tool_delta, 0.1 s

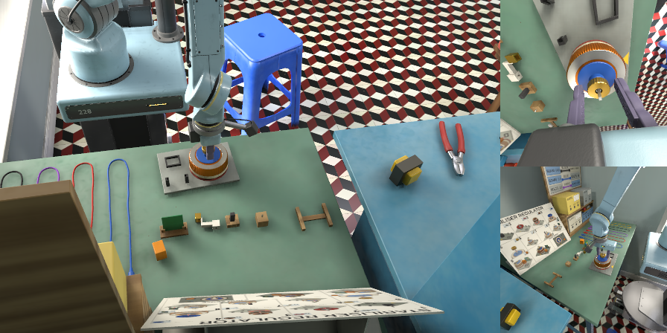R -50 794 675, 0 100 0, -23 0 97, 42. Base. Camera 875, 4 78 63, 100 -5 0

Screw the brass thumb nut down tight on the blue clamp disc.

R490501500500500444500 B500500500
